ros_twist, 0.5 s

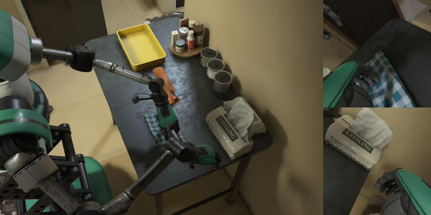R 585 -335 122, 1 -1 -100, 100 0 1, 56, tips 15 12 124, 21 82 126, 4 82 125, -13 82 122, -28 85 109. L 535 -93 16, 1 -2 -100, -1 100 -2, 51, tips 14 -12 124, 21 -79 126, 4 -77 125, -12 -78 122, -28 -78 109. Base. Camera 278 -775 1127, 21 58 -79, 93 -37 -2

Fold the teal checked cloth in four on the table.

right_twist: {linear: {x: 0.000, y: 0.000, z: 0.000}, angular: {x: 0.00, y: 0.00, z: 0.00}}
right_gripper: {position: 0.055}
right_thumb: {thumb_x: 0.000, thumb_y: 0.000, thumb_z: 0.000}
right_index: {index_x: 0.000, index_y: 0.000, index_z: 0.000}
right_middle: {middle_x: 0.000, middle_y: 0.000, middle_z: 0.000}
right_ring: {ring_x: 0.000, ring_y: 0.000, ring_z: 0.000}
right_little: {little_x: 0.000, little_y: 0.000, little_z: 0.000}
left_twist: {linear: {x: -0.001, y: -0.015, z: 0.000}, angular: {x: 0.00, y: 0.00, z: 0.00}}
left_gripper: {position: 0.035}
left_thumb: {thumb_x: -0.001, thumb_y: -0.008, thumb_z: 0.000}
left_index: {index_x: 0.000, index_y: 0.017, index_z: 0.000}
left_middle: {middle_x: 0.000, middle_y: 0.012, middle_z: 0.000}
left_ring: {ring_x: 0.000, ring_y: 0.017, ring_z: 0.000}
left_little: {little_x: 0.002, little_y: 0.015, little_z: 0.000}
cmd_vel: {linear: {x: 0.000, y: 0.000}, angular: {z: 0.000}}
